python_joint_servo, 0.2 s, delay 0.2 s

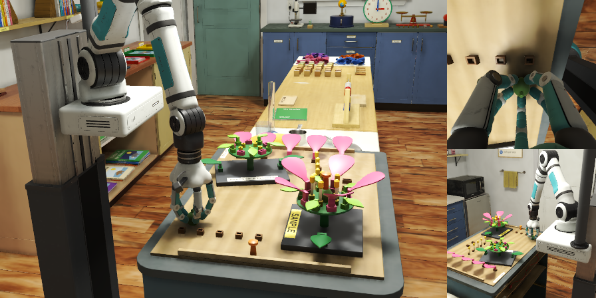R joints 36 33 125 0 22 -162, 393 -242 36, 0 0 -100, -58 81 0, 30, tips 0 -23 147, 21 -7 147, 14 18 147, -13 19 148, -22 -7 147. Torso joints 786. Base. Camera 770 -1396 634, -23 92 -33, 97 23 -3
arm.servo_j([0.630, 0.573, 2.187, 0.005, 0.382, -2.826])
arm.gripper.move(0.030)
arm.move_thumb(0.000, -0.023, 0.147)
arm.move_index(0.021, -0.007, 0.147)
arm.move_middle(0.014, 0.018, 0.147)
arm.move_ring(-0.013, 0.019, 0.148)
arm.move_little(-0.022, -0.007, 0.147)
torso.move(0.786)
base.move(0.000, 0.000, 0.000)

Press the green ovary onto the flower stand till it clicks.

arm.servo_j([0.535, 0.455, 2.247, 0.003, 0.439, -2.764])
arm.gripper.move(0.012)
arm.move_thumb(0.000, -0.012, 0.142)
arm.move_index(0.009, -0.003, 0.140)
arm.move_middle(0.004, 0.007, 0.140)
arm.move_ring(-0.005, 0.007, 0.140)
arm.move_little(-0.008, -0.002, 0.140)
